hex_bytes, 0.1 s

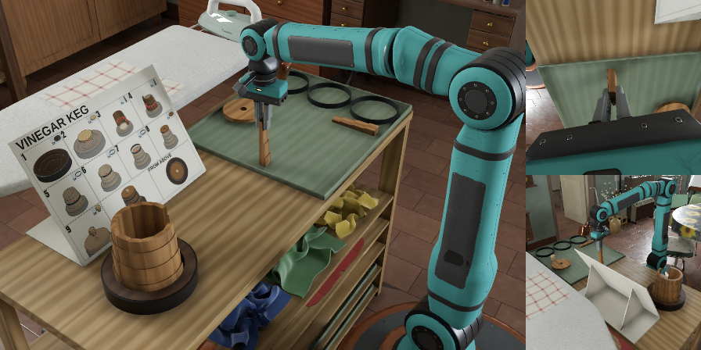R 1 807 1294, 0 100 0, -90 0 44, 10. Camera 938, 0 60 80, 100 0 0

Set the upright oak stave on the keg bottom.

81E8007268048007F1FFF
